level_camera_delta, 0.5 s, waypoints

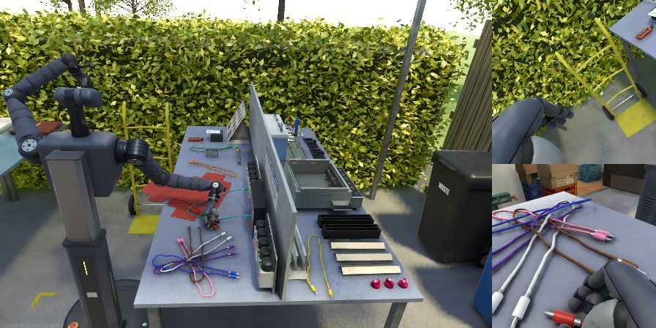R -126 1067 1366, 40 78 -48, -78 2 -62, 10, tips 16 29 124, 15 64 125, 6 44 74, -10 41 66, -21 39 59. L -877 492 1794, 0 100 0, 5 0 -100, 96, tips 15 12 123, 21 -106 124, 4 -106 125, -13 -107 122, -28 -104 102. Base. Camera 1081, 2 45 89, 100 -4 0

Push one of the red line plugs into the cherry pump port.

R500502501500500500490t500509500i501491501m500499500r500500499l500500500 L500500500 B500500500
